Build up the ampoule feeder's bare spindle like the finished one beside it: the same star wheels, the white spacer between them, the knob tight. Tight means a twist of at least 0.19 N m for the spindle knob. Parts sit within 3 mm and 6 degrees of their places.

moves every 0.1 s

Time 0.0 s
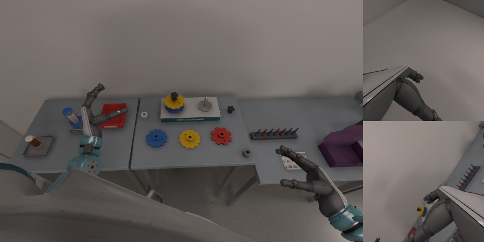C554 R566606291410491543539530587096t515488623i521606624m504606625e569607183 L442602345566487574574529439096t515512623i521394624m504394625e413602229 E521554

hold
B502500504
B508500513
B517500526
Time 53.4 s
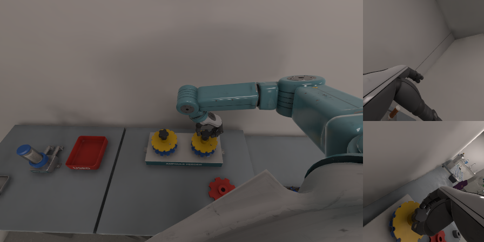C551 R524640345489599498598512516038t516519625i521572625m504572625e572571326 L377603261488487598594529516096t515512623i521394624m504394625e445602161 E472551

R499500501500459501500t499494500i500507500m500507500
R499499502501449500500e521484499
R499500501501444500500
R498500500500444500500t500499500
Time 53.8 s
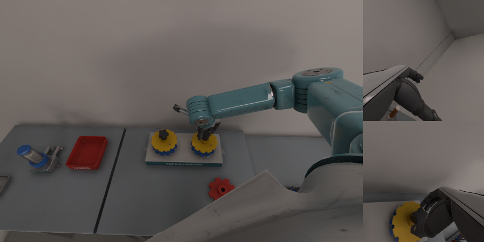C551 R524640346492599491564512576050t515514625i521579625m504579625e580566325 L377603261488487598594529516096t515512623i521394624m504394625e444602162 E472551

R498500499499444500500
R498500500500444500500e531479491
R499500500500444500500
R499500499499444500500
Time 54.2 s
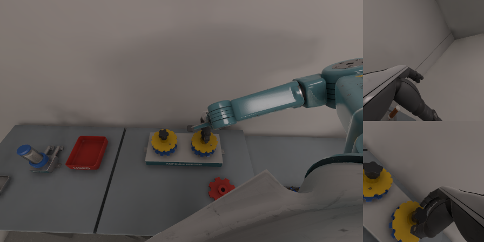C551 R523640345501599488498512599051t515514625i521579625m504579625e592558322 L377603261488487598594529516096t515512623i521394624m504394625e444602162 E472551

R499500499499443500500
R500500499500445501500e513481495
R500499500500453501500
R500499500499461501500
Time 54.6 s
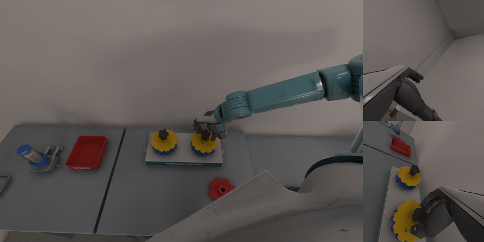C551 R524640344510599493421512561051t515514625i521579625m504579625e598551319 L377603261488487598594529516096t515512623i521394624m504394625e444602162 E472551

R500500500499465500500
R500500500500467500500
R500500500500469500500
R500500500500470500500
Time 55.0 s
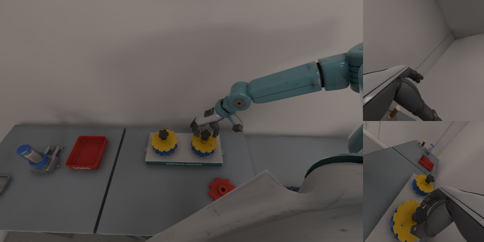C551 R524640345512599498402513517051t515514625i521579625m504579625e596547322 L377603261488487598594529516096t515512623i521394624m504394625e444602162 E472551

R500500500500468500500e494508503
R500500499500461500500e492515503
R501500498500454500500
R501500498500449500500
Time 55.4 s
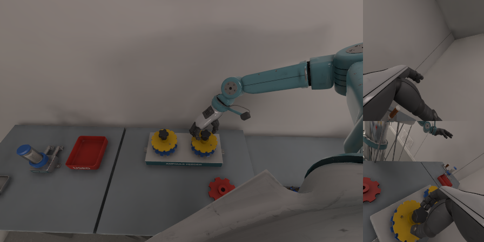C551 R524640345512599504405513471051t515514625i521579625m504579625e591552324 L377603261488487598594529516096t515512623i521394624m504394625e444602162 E472551

R500500499500445500500
R501500500500444500500
R501500500500443500500e464503515
R501500500500443500500
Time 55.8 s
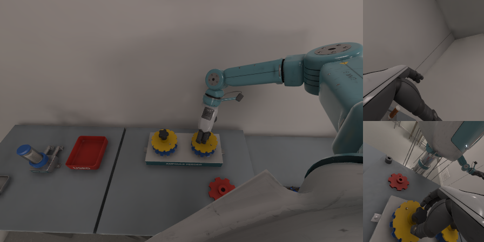C551 R524640344505599511455512412051t515514625i521579625m504579625e579555330 L377603261488487598594529516096t515512623i521394624m504394625e444602162 E472551

R501500501501444499500
R502500501501451499500
R501500501500460499500e481497505
R501500501500475499500
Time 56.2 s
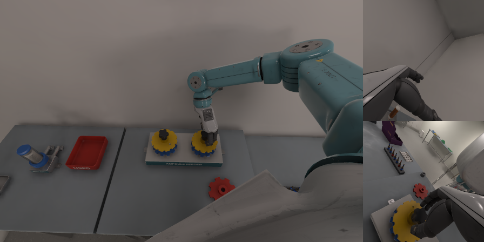C551 R524640345496599511535512407051t515514625i521579625m504579625e568555333 L377603261488487598594529516096t515512623i521394624m504394625e444602162 E472551

R500500501500490500500
hold
hold
Rt500502499i500499500m500499500
Rt500506499i500495500m500495500
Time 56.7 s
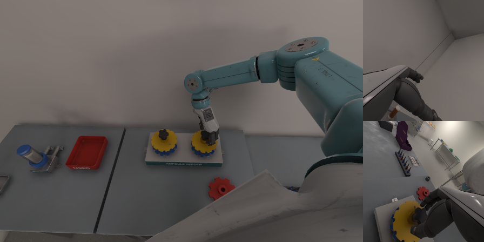C551 R524640345495599511543512411050t515514625i521579625m504579625e567555333 L377603261488487598594529516096t515512623i521394624m504394625e444602162 E472551

R501500499t500505500
Rt500504500i500495500m500496500
R500500500t500504500i500495500m500496500
Rt500499500i500495500m500496500
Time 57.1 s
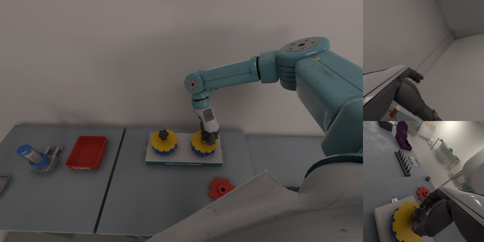C551 R524640345495599511543512410041t515518624i521573625m504574625e567555333 L377603261488487598594529516096t515512623i521394624m504394625e444602162 E472551

Ri500495500m500496500
Ri500499500m500496500
Rm500496500
Rt500502500i500498499m499500500
Rt501510498i499492498m500498499
Rt501516497i499489497m500496498
Rt501514498i499490498
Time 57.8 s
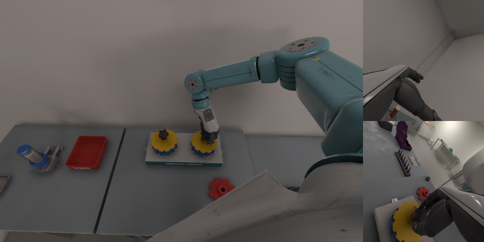C551 R524640345495599511543512410034t515520624i521569625m504569625e567555333 L377603261488487598594529516096t515512623i521394624m504394625e444602162 E472551

hold
hold
Ri500490498
Rt500512498
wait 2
R500500500500506500500
R500500500500514500500
R499500500500527500500
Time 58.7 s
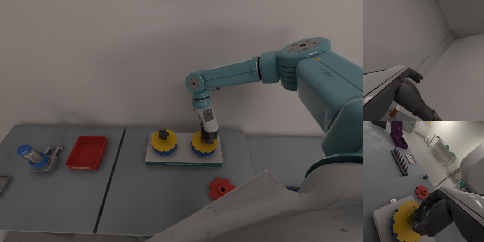C551 R524640345496599511534512407034t514520624i522569625m504570625e568555333 L377603261488487598594529516096t515512623i521394624m504394625e444602162 E472551

R498500499501541500500e519500495
R498501499501552500500t502513498
R498501500500557500500t502512498
R498500501500560501500t502513497e535496487
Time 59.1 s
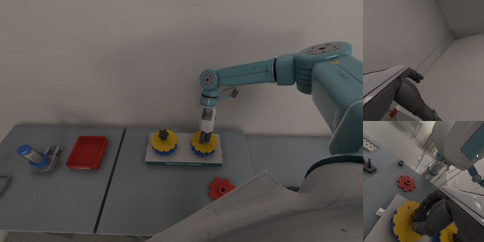C551 R524640344505599512465513407034t514520624i522569625m504570625e578555330 L377603261488487598594529516096t515512623i521394624m504394625e444602162 E472551

R499500501500560501500t502515497i499489497m500495499
R499500502500558500500t503517497i499487497
R499500502500555500500t503518496i499486496m500494498e528489486
R500500502501549501500
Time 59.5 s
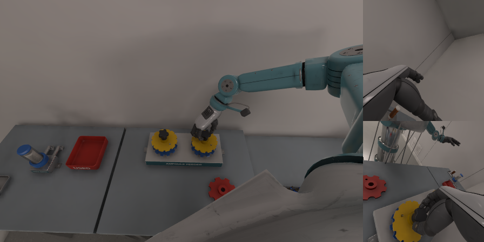C551 R524640344512599505411513457034t515521624i522569626m504570625e592552324 L377603261488487598594529516096t515512623i521394624m504394625e444602162 E472551

R501501502501541500500
R501501501500535500500
R501500501500533500500
R501500501500534500500
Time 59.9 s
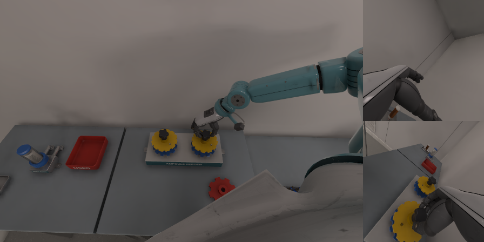C551 R523640344512599497403512520033t515521624i522569625m504569625e597550321 L377603261488487598594529516096t515512623i521394624m504394625e444602162 E472551

R501501501500534499500
R501500501500534499500
R502500501501537499500
R502501501501544500500
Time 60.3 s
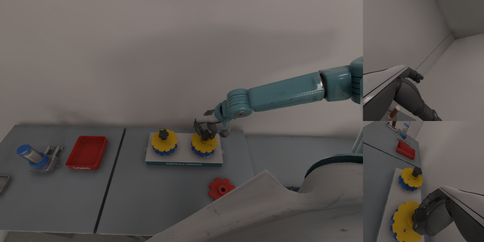C551 R523640345510599492421513560033t515521624i522569625m504570625e599553318 L377603261488487598594529516096t515512623i521394624m504394625e444602161 E472551

R502500501500549500500
R502500501500554499500
R502500501500558499500e475519512
R503500501500560499500
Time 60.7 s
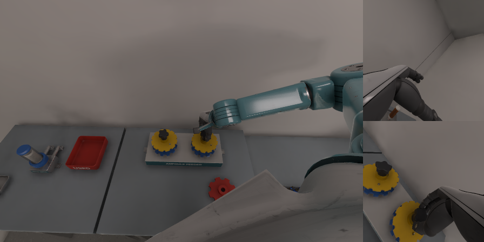C551 R523640345500599487492513599033t515521624i522569625m504570625e593560321 L377603261488487598594529516096t515512623i521394624m504394625e444602161 E472551

R503500500500561499500
R503500499500561499500e465520510
R502500499500560499500
R502500499500557499500
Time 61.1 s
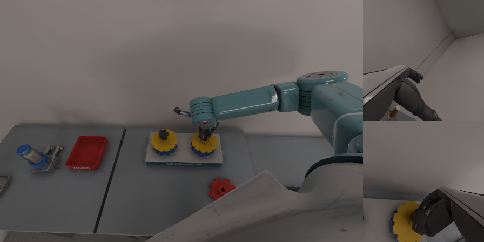C551 R524640345491599492572513568033t515521624i522569625m504569625e579569324 L377603261488487598594529516096t515512623i521394624m504394625e445602161 E472551

R502500498500553500500
R501500498500541500500e484510501
R500500499500527499500
R500500499500513500500
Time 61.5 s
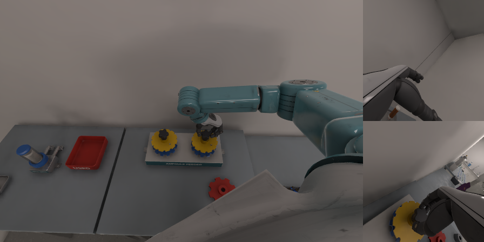C551 R524640345488599498598512514033t515521624i522568625m504569625e572574325 L377603261488487598594529516096t515512623i521394624m504394625e444602161 E472551

R500500499500504500500t502513498i498490498m501497500
Ri498489497
Rt502515497i499488497m500496499
Rt501513497i499490497m500496499
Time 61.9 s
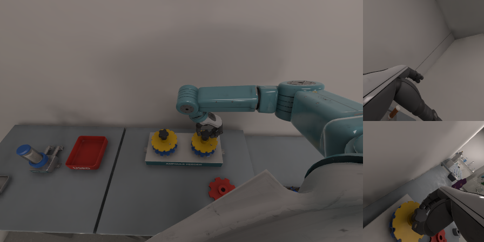C551 R524640345488599499599512509034t516520624i521569625m504569625e571574325 L377603261488487598594529516096t515512623i521394624m504394625e444602161 E472551

Rt500505499i500496499m500499499
Rt500499500i500501500m500501500
Rt500499500i500501500m500502500
R500500500500498501500t500498500i500502500m500502500
R500500500500487500500t500498500i500502500m500503500
R500500501500474500500t500495500i500506500m500506500
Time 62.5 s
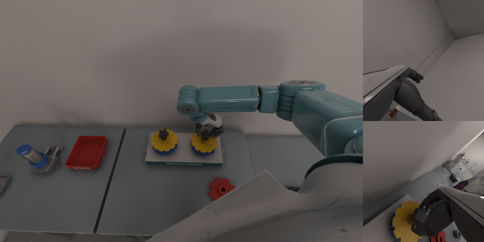C551 R524640345488599498598512517040t516518624i522572625m504572625e572574325 L377603261488487598594529516096t515512623i521394624m504394625e444602161 E472551

R499499502500460500500t500494500i500508500m500507500
R499500501500450500500t499497500e521485499
R499500500500445500500
R498500500500444501500t500501500
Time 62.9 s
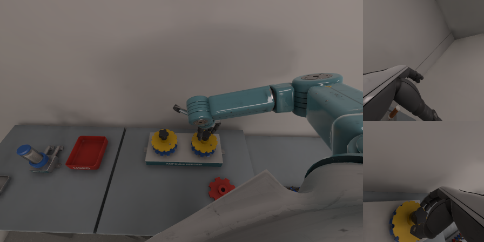C551 R524640345492599491565512575051t515513624i522579625m504579625e581569324 L377603261488487598594529516096t515512623i521394624m504394625e444602162 E472551

R498500500500444500500t500501500e531479493
R499500500500443500500
R499500500500443500500
R499500499500444500500
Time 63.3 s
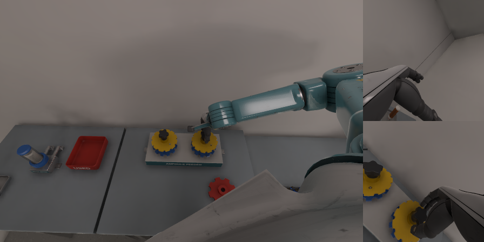C551 R524640345502599488487512598051t515514624i522580625m504579625e593560320 L377603261488487598594529516096t515512623i521394624m504394625e444602162 E472551

R499500499499445500500
R500500499499446500500e513480496
R500500499499453501500
R500499501500461501500
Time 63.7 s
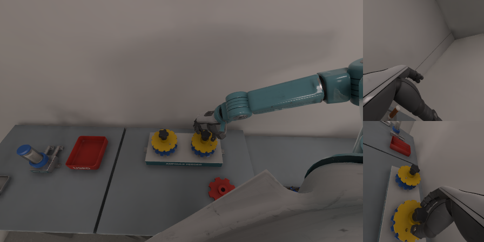C551 R524640344510599492422513561050t515514624i522580625m504579625e599553318 L377603261488487598594529516096t515512623i521394624m504394625e444602162 E472551

R500499500500465501500e496487506
R500500500500466500500
R500500501500467500500
R500500500500467500500
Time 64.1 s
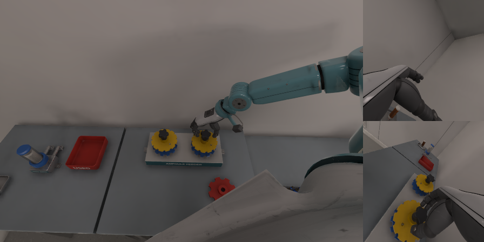C551 R524640345512599498403512522050t515514624i522580625m504579625e596548321 L377603261488487598594529516096t515512623i521394624m504394625e444602162 E472551

R500500499500466500500
R500500498500460499500e489514505
R500500498500452500500
R501500498499447500500
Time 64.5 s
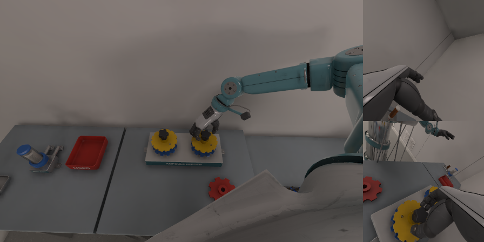C551 R524640345512599505406513468050t515514624i522580625m504579625e591553324 L377603261488487598594529516096t515512623i521394624m504394625e444602162 E472551

R501500500500444500500
R501500500500443500500e465505516
R501500500500443500500
R501499501501443499500
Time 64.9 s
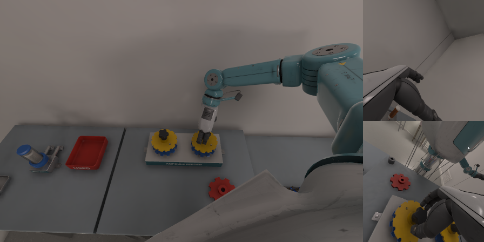C551 R524640344503599511469512406050t515514624i522580625m504579625e578556330 L377603261488487598594529516096t515512623i521394624m504394625e444602162 E472551

R502500501501444499500e469499510
R502500501500451499500
R501500501500462499500
R500500501501477500500
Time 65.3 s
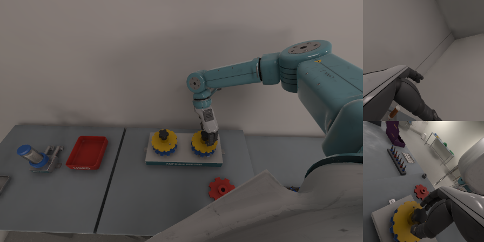C551 R525640345495599511538512408050t515514624i522580625m504579625e568556333 L377603261488487598594529516096t515512623i521394624m504394625e444602162 E472551

R500500500500491500500
hold
hold
R500501500501502500500t500502500i499498500m500499500
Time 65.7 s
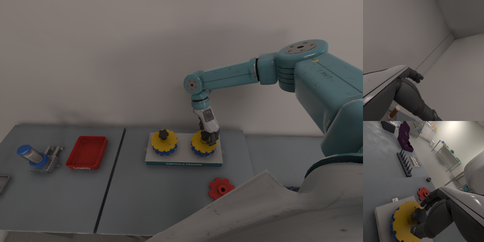C551 R524640345494599510545512412050t515514624i522580625m504579625e567556333 L377603261488487598594529516096t515512623i521394624m504394625e444602162 E472551

R500501500501503500500t500505500i499495500m500495500
R500500500500503500500t500505500i500495500
R500500500500503500500t500505500i500495500m500495500
R500500500500503500500t500504500i500495500m500495500
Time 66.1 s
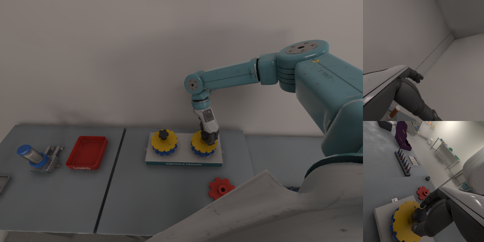C551 R524640345495599511542512410041t515519624i521574626m504574625e567556333 L377603261488487598594529516096t515512623i521394624m504394625e444602162 E472551

Rt500499500i500495500m500495500
Ri500495500m500495500
R500500500500501500500i500499500m500498500
R500500501500507500500t500508499i500496499
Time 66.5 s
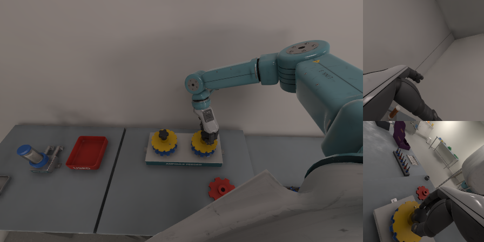C551 R524640345495599511540512409038t515517624i521570626m504570625e568556333 L377603261488487598594529516096t515512623i521394624m504394625e444602162 E472551

R499500501500515500500t501516497i500491497m500497498
R499500500500528500500t502521496i500487497m500494498e511499498
R498500499500540500500t502515497i499490497
R498500500500549501500t501512498i499492498m500495499
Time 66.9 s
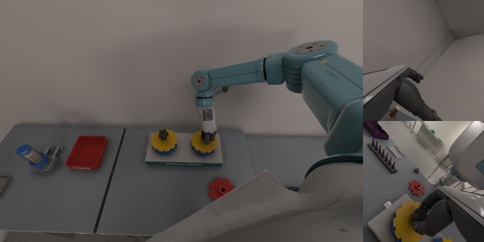C551 R524640344500599512502512401033t515521624i522569625m504570625e572556332 L377603261488487598594529516096t515512623i521394624m504394625e444602161 E472551

R498500500500554501500e530499490
R498500500500556500500t501513497i499491498
R498500501500556500500t501515497i499490498m501494498
R499500502501556500500t501517496i499489497e532492485
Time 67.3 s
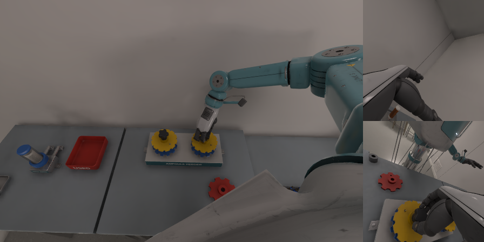C551 R524640344509599508430512430034t515521624i521569625m504570625e586555327 L377603261488487598594529516096t515512623i521394624m504394625e444602162 E472551

R499500502501555500500t501515497
R499500502500548501500t501516496i499488497
R500500502500540501500t501517496m500493498
R501500502500536500500t501516496i500489497m500494498
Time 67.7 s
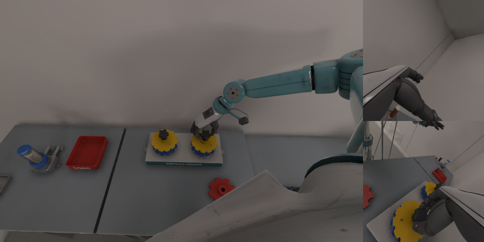C551 R524641344512599501401512493033t515522624i521569625m504570625e595552321 L377603261488487598594529516096t515512623i521394624m504394625e444602162 E472551

R501500501500534500500
R501500501500534500500t501517496i499488497m500493498
R501500501500534499500
R501500501500536499500t502517496
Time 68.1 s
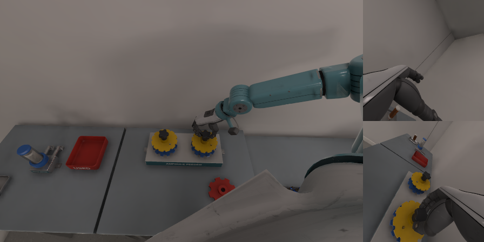C551 R523641344511599494410512541033t515522624i521569625m504570625e599552319 L377603261488487598594529516096t515512623i521394624m504394625e444602162 E472551

R501500502500540499500
R501500502501544500500
R502500502501549500500
R502500502500554500500e483516508
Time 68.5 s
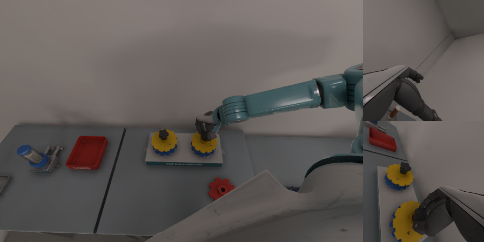C551 R523641345505599489452512587033t515522624i521569625m504570625e598558318 L377603261488487598594529516096t515512623i521394624m504394625e444602162 E472551

R502500501500556499500
R502500501500557499500
R503500500500557500500e470519511
R503500500500556500500
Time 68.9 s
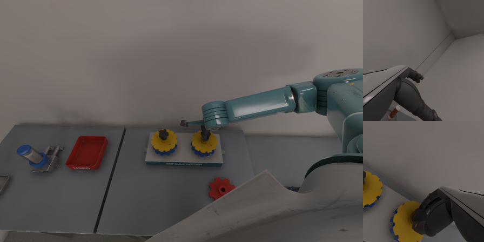C551 R523640345497599488522512597033t515522624i521569625m504570625e587566322 L377603261488487598594529516096t515512623i521394624m504394625e444602162 E472551

R502500500500556499500t501515497i499489497m500494498
R502500499500556499500t501512498i500491498m500495499
R502500498500553500500t501514497i500490498m500494498e476514502
R501500498500547500500t501517496i499489497
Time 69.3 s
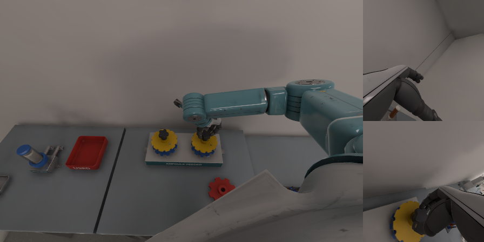C551 R524641345489599495590512542034t516521624i522569625m504570625e575573324 L377603261488487598594529516096t515512623i521394624m504394625e444602161 E472551

R501500498500536500500t501518496i499488497
R501500498500524500500t501515496i499490497
R500500499500512500500t501517496i499489497
R500499499500504500500t501518496i499488497
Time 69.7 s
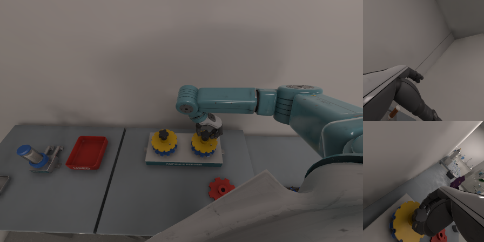C551 R524641345488599500599512504033t516521624i521569625m504569625e571576323 L377603261488487598594529516096t515512623i521394624m504394625e444602161 E472551

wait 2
Rt500510498i500494498m500497499
Rt500501500i500499500m500499500
R500499499500498500500t500499500i500501500m500501500
R500500500500496500500t500499500i500501500m500502500
